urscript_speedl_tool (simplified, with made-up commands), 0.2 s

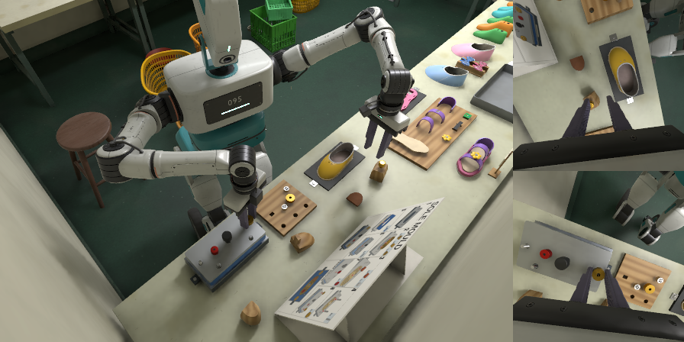R -55 869 528, 0 100 0, 56 0 83, 29. L 344 821 747, 1 100 0, -56 0 83, 40. Base. Camera 954, -3 77 63, 100 4 0

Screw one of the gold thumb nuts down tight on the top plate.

right: speedl(in_tool([0.000, 0.000, 0.000, 0.00, 0.00, 1.04]), a=5)
right: rq_move(254)
left: speedl(in_tool([0.000, 0.000, 0.000, 0.00, 0.00, 0.00]), a=5)
left: rq_move(175)
set_base([0.000, 0.000, 0.00])
